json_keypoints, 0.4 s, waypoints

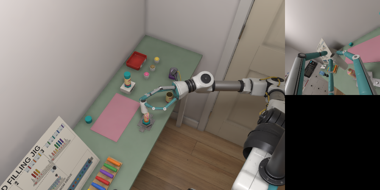R 563 -96 171, 56 83 -8, 2 -11 -99, 29, tips 0 -27 199, 20 11 205, -13 1 193. Base. Camera 164 471 1161, 35 -48 -81, -81 -59 0
{"arm": {"points": [496.6, -194.8, 181.4, 562.9, -92.8, 195.9, 563.7, -98.4, 146.8], "thumb": [0.0, -27.2, 199.4], "index": [20.4, 10.9, 205.3], "middle": [-13.0, 0.7, 193.2]}, "base": [0.0, 0.0, 0.000]}

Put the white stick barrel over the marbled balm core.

{"arm": {"points": [482.9, -201.0, 156.5, 542.1, -96.5, 173.2, 550.3, -101.6, 140.3], "thumb": [0.0, -26.8, 199.3], "index": [4.1, 4.9, 201.0], "middle": [1.0, 2.9, 189.2]}, "base": [0.0, -0.1, 0.000]}
